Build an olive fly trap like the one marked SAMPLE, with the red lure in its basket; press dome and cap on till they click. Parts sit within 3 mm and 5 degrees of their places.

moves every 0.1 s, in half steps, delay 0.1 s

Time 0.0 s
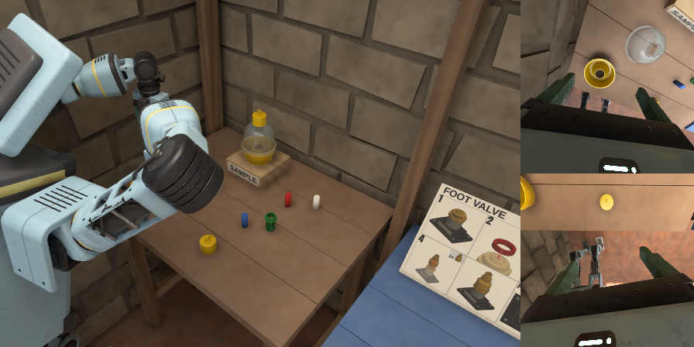C539 R450672441500600499589499455110e473598370 L417681534499600500589501454110e347639507

hold
B500499500
B501496499
B501493498
B502489496
B503485495
B503481494
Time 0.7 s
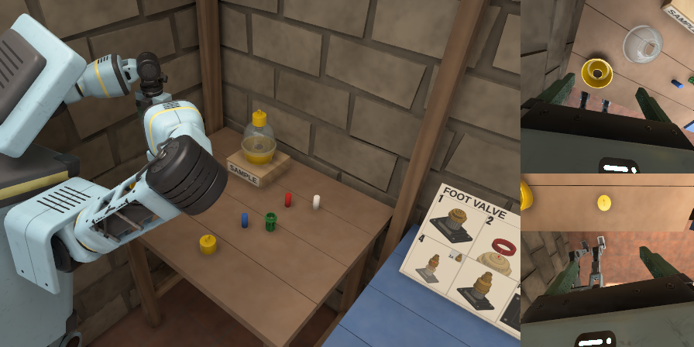C539 R454672439501600499589499455110e477598367 L422681533499600500589501454110e352639506

B503478494
B504476493
B505473492
B505470491
B505468490
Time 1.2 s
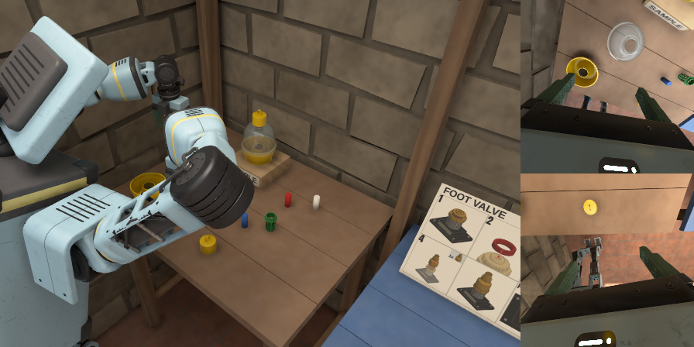C539 R466672433501600499588499452110e487598361 L436681527499600500587501451110e365639502

B506466489
B506465489
B506463489
B506462488
B507462488
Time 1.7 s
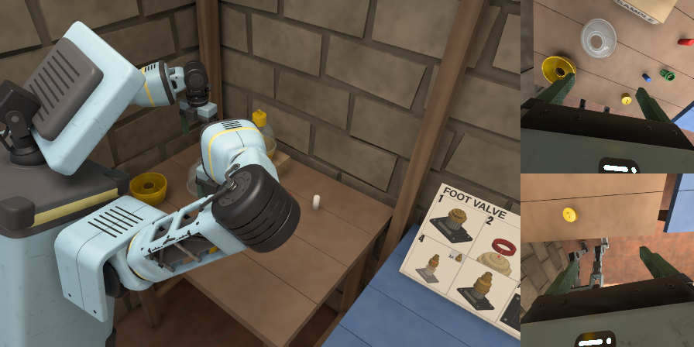C539 R485672423501600499586499449110e503598350 L459681518499600500585501448110e387639496

B507462488
B506462488
B506462488
B506463489
B506464489
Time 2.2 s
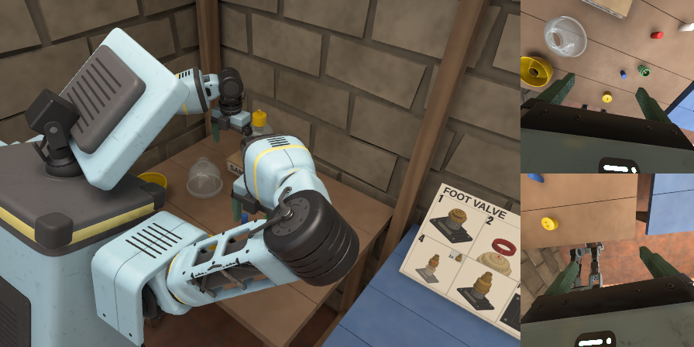C539 R506672410500600499584499445110e521598336 L485681506499600500583501444110e411639487

B506466490
B505468490
B505470491
B505472491
B504476492
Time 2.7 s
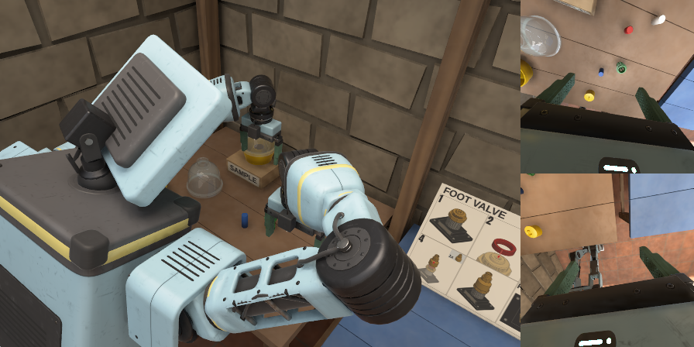C539 R526672397500600499581499442110e538598322 L508681494499600500580501441110e436639478

B504479493
B503482495
B502485496
B502488497
B502492497
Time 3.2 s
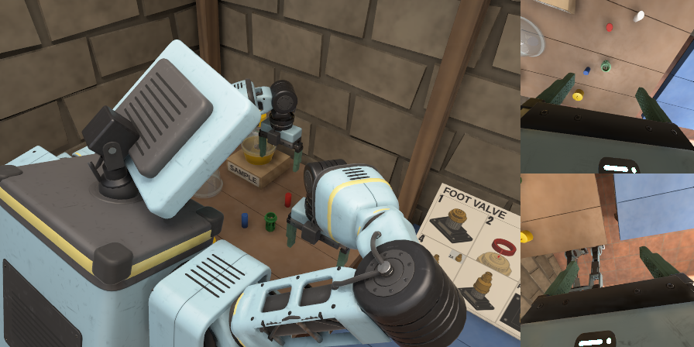C539 R535672390500600499580499440110e546598315 L520681487499600500579501439110e446639473

B501496498
hold
B500499500
hold
B500497499
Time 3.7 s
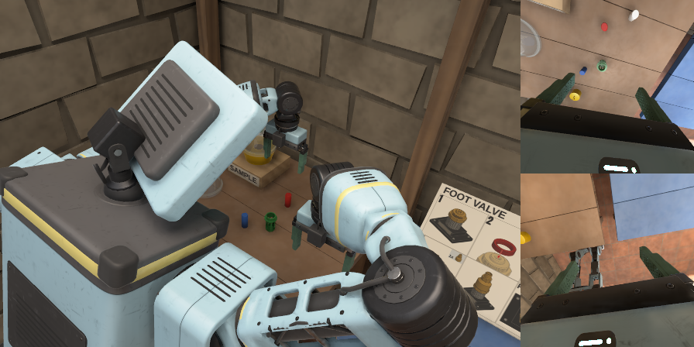C539 R537672389500600499580499439110e546598314 L522681486499600500579501439110e448639473

B501496499
B501495499
B501494498
B501494498
B501493498
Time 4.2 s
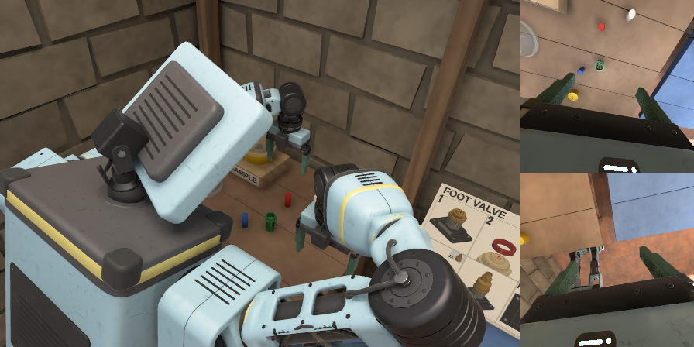C539 R539672387500600499579499439110e549598312 L525681484499600500579501438110e451639471

B501493498
B502492497
B502491497
B502491497
B501491497
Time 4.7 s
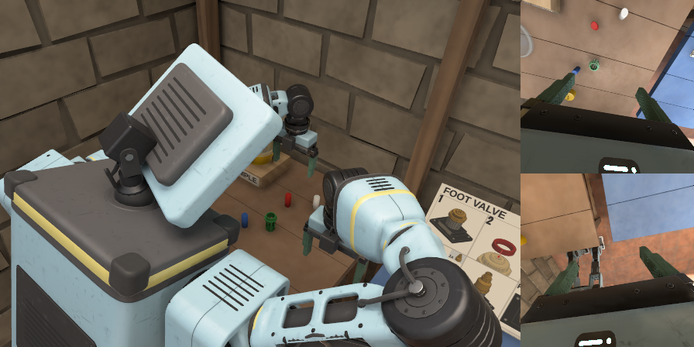C539 R544672384500600499579499438110e552598309 L530681481499600500578501437110e456639469

B501490497
B502489497
B502489497
B502490497
B502490497
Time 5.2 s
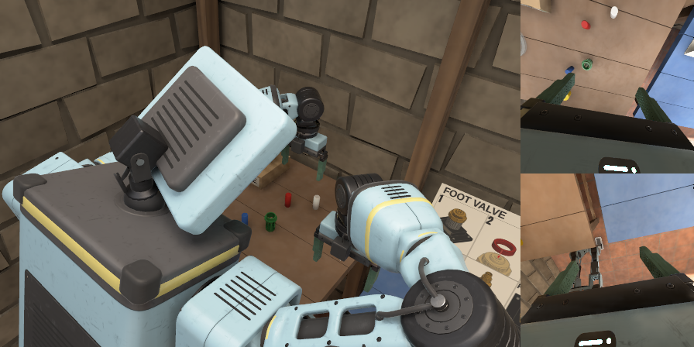C539 R549672380500600499578499437110e557598305 L537681477499600500577501436110e462639466

B502490497
B502490497
B502490497
B502490497
B501490497
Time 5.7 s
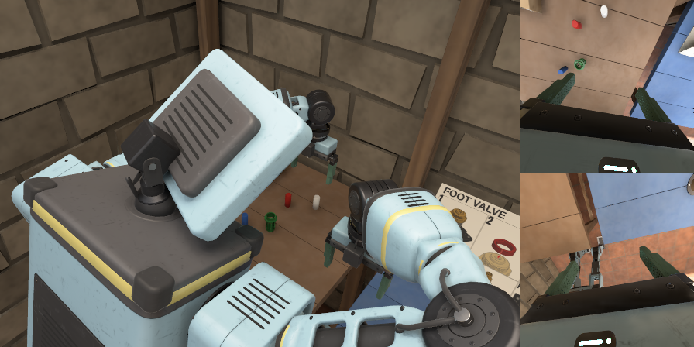C539 R553672376500600499577499437110e560598301 L542681474499600500577501436110e467639463

B501491497
B501491497
B502492497
B502493498
B501494498
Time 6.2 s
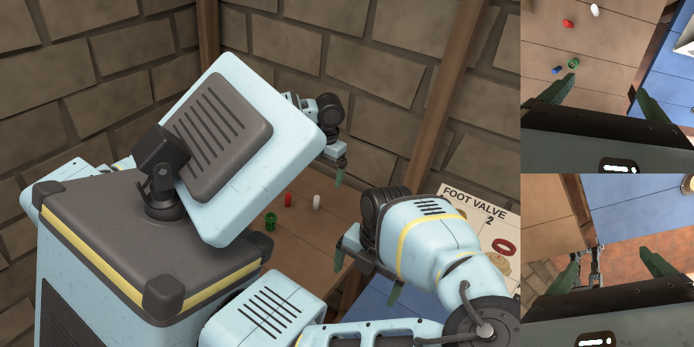C539 R558672372500600499577499436110e564598298 L548681470499600500576501435110e473639461

B501494498
B501495499
B501496499
B500496499
hold
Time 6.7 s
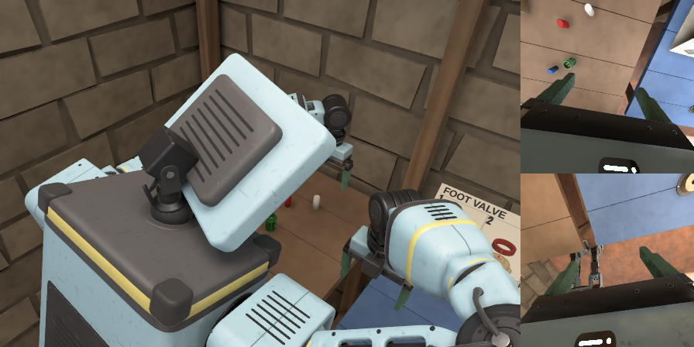C539 R561672370500600499576499435110e566598295 L551681468499600500575501434110e476639459

B500498499
hold
hold
hold
hold
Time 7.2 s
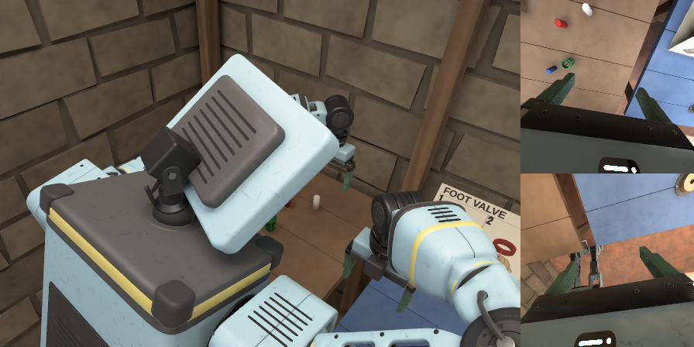C539 R561672369500600499576499435110e567598295 L552681467499600500575501434110e477639458

hold
hold
hold
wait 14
L478506514
L454512531
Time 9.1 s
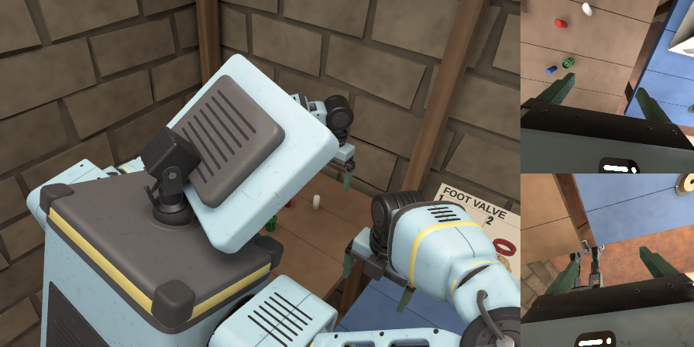C539 R561672369500600499576499435110e566598295 L551681468499600500575501434110e475640461

L431518550
L417522557
L409524561e409518568
L411522562e407514557
L411524562e411516548
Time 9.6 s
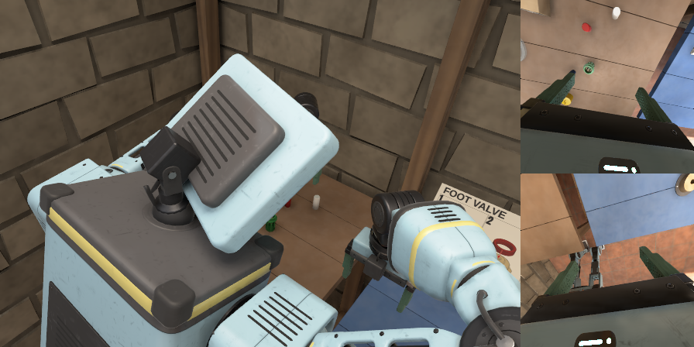C539 R561672370500600499576499435110e567598294 L529687484500600500575500434110e453645479

L409526561500500500489e411518541
L409524561e411516533
L411524562e416514527
L411524562
L409524561501500503486
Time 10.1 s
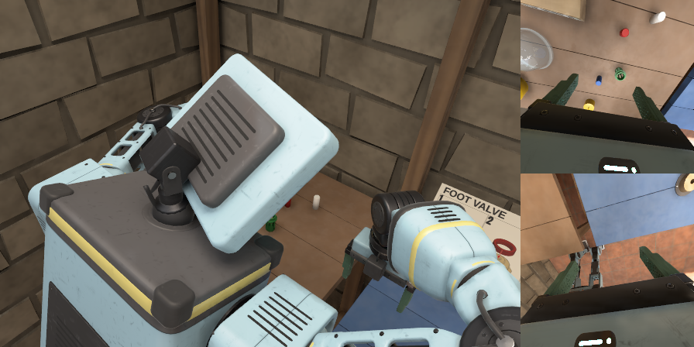C539 R561672369500600499576499435110e567598295 L507693499500600500575500434099e433649487

L409522561
L409524561
L410524564e427506500
L410526564500500500484e431504498
L409524561e435506496
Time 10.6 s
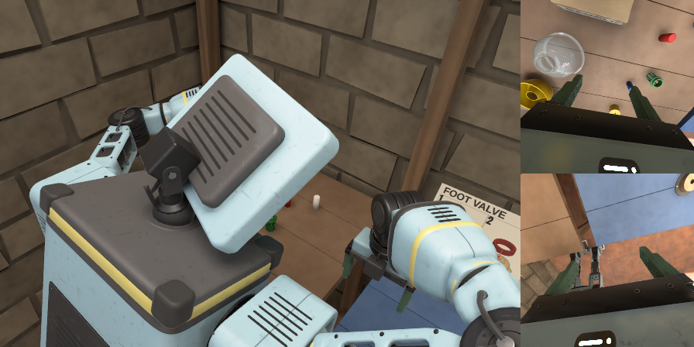C539 R561672370500600499576499435110e566598294 L479700518500600500575501434071e408652489

L410526559e441508493
L412524561
L415530560
L434534547
L454532531
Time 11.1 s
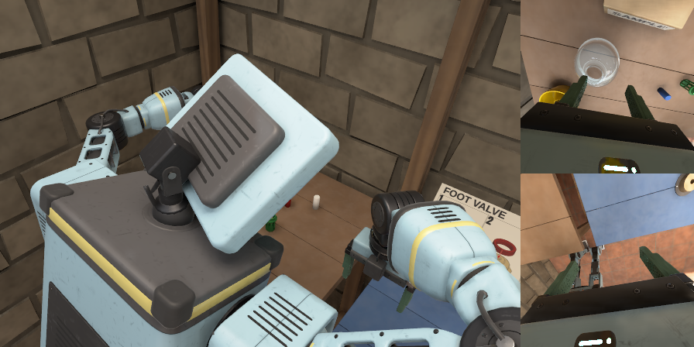C539 R561672369500600499576499435110e567598295 L458708533500600500575500434069e397654487

L477518516
L492506504502500501500
hold
hold
L502518501
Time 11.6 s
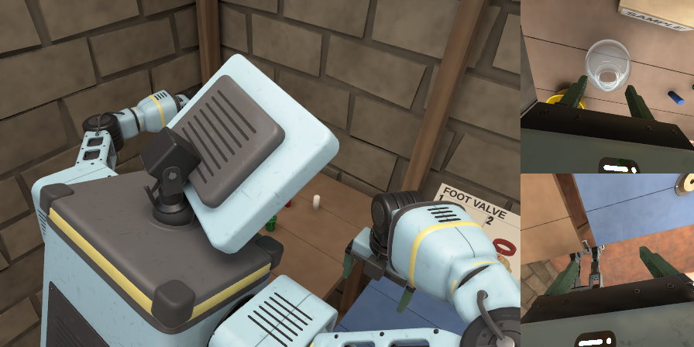C539 R561672369500600499576499435110e566598295 L454711535499600501575501434069e394656487

L502536501500500500486
L503542499
L503534499
L503518499
hold
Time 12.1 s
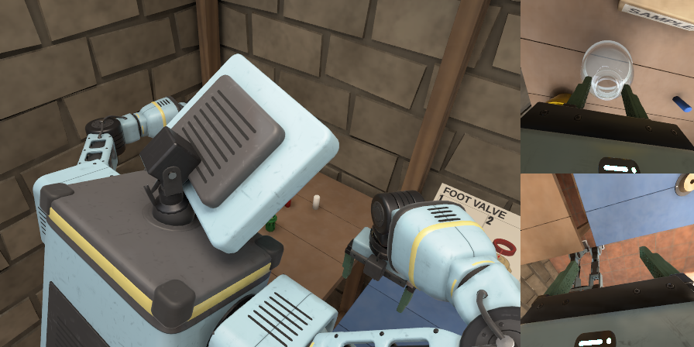C539 R561672370500600499576499435110e566598295 L454720536499600500575501434055e395659487

hold
L499500502500500500460
L499500502500500500460
L500500500500500500460
L500500500500500500460
L500496500500500500490
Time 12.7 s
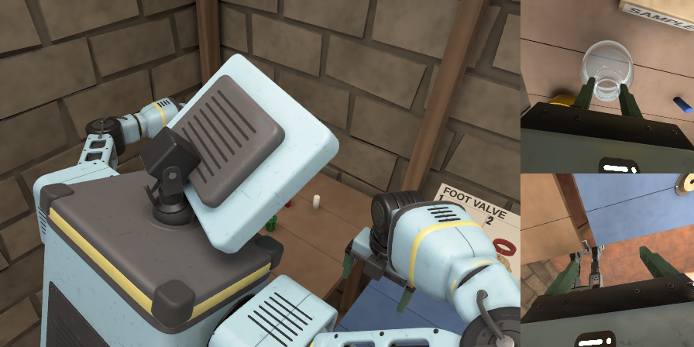C539 R561672369500600499576499435110e566598295 L454719536499600501575501434042e395659487

L500478500500500500490
L500458500500500500490
L498448499e497478501
L499450497e497476501
L501470498
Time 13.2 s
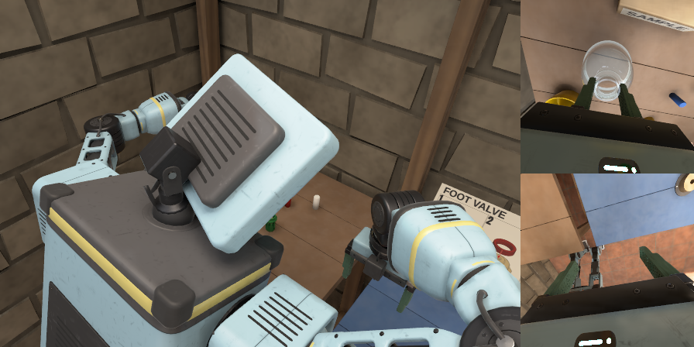C539 R561672369500600499576499435110e566598295 L454712536499600501575501434041e394657487

L500492500
hold
hold
L494476498
L485454494
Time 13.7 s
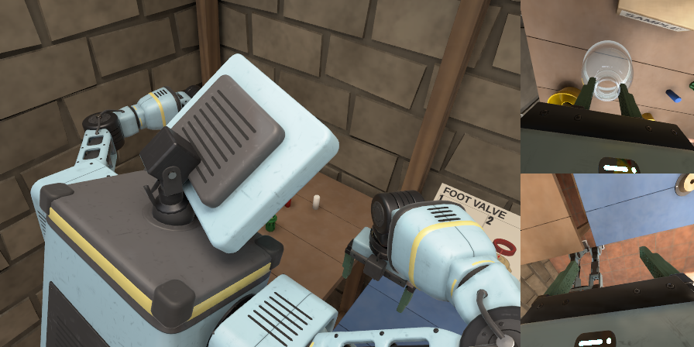C539 R561672370500600499576499435110e566598295 L454708536499600500575501434041e394655487

L456446486
L428454477
L410466472
L402484469498500499500
L401494471
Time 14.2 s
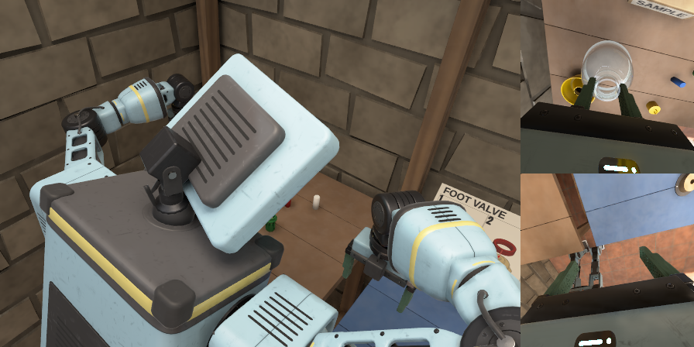C539 R561672369500600499576499435110e567598295 L440696531499600501575501434041e380651482

L400496469
L402498469
L407502470500500500500
L427510476
L450516485
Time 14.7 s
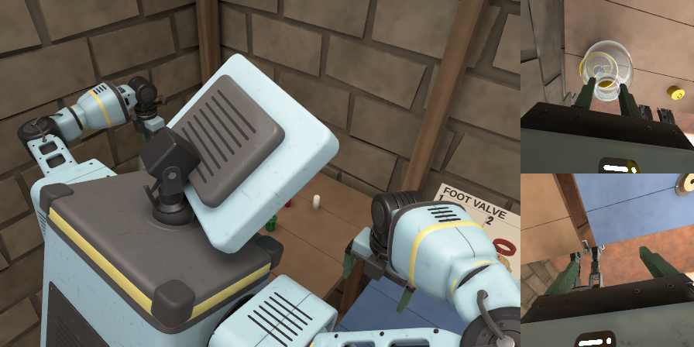C539 R561672369500600499576499435110e567598295 L413696523500600501575500434041e358650469

L476512493
L494504498
L500500500
hold
L500502500
L500512500
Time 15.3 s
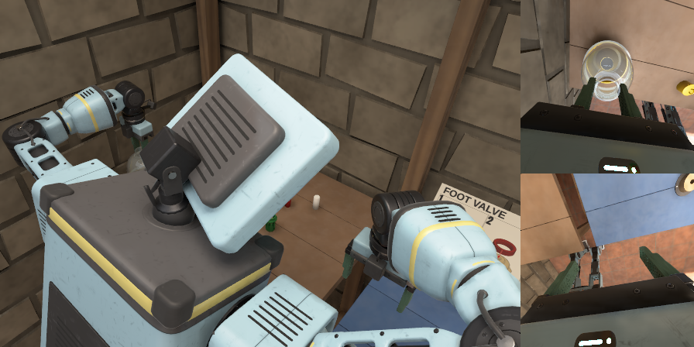C539 R561672369500600499576499435110e566598295 L406698521500600500575500434041e354650464

L500524500
L500530500
L500530500
L502526501
L502522501
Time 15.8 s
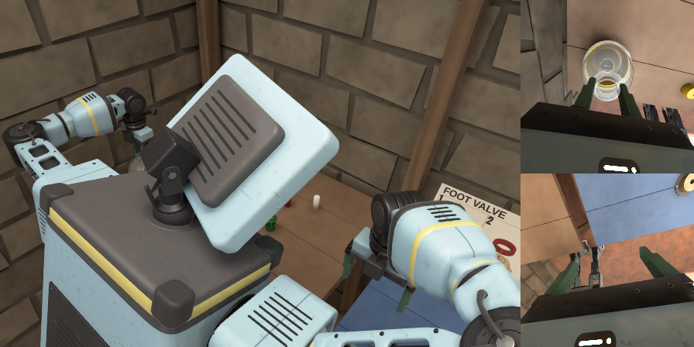C539 R561672369500600499576499435110e566598295 L406705521500600500575500434041e353650464

L499526502
L498532503
L499528502
hold
L499510502
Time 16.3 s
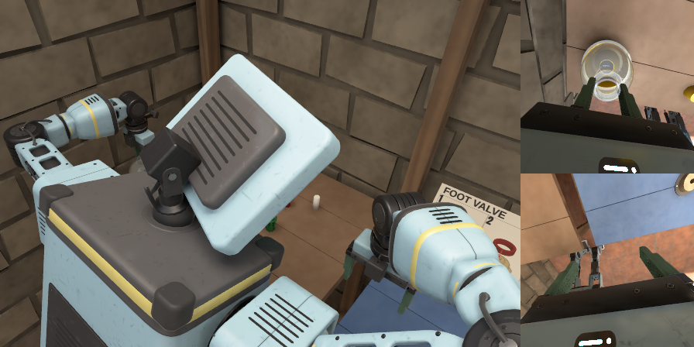C539 R561672369500600499576499435110e567598295 L407707521500600501575500434042e354650464

L499502497
L499494497
L500488500
L500488500
hold
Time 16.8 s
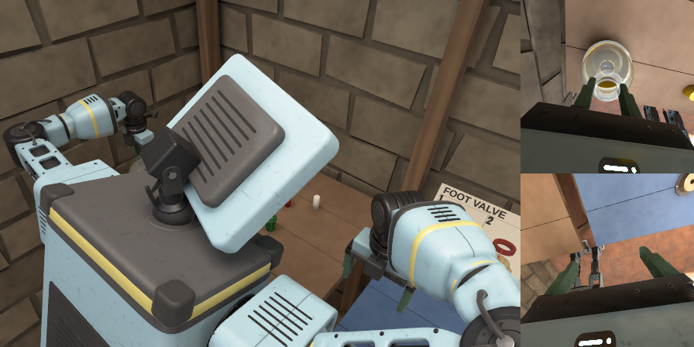C539 R561672370500600499576499435110e566598295 L406706521500600500575500434041e353650464

hold
hold
L502504501
L502510501
L500508500
L498502499500500500520
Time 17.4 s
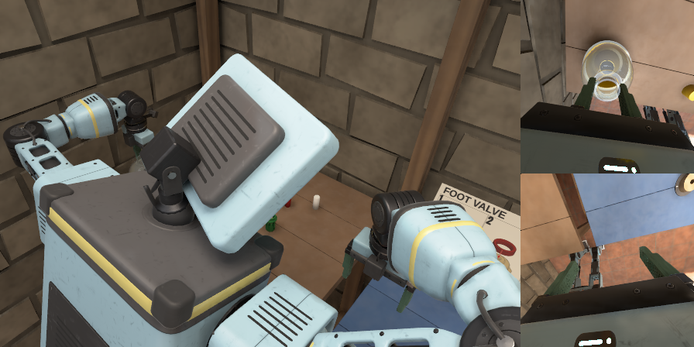C539 R561672370500600499576499435110e566598295 L407707521500600500575500434041e354650464

hold
L500500500
hold
hold
hold
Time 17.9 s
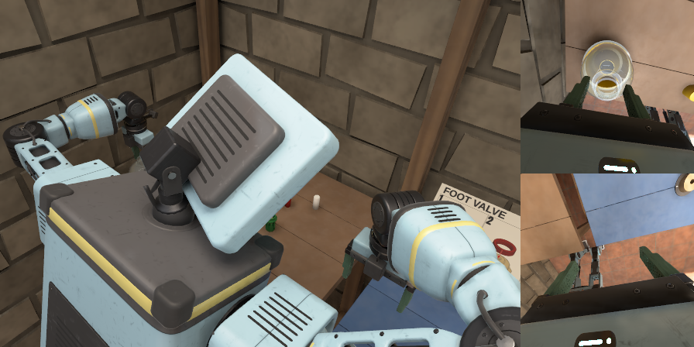C539 R561672369500600499576499435110e566598295 L406707521500600500575500434061e353650464

L507478500
L519456496
L552456495
L582470494501500498500
L601490492
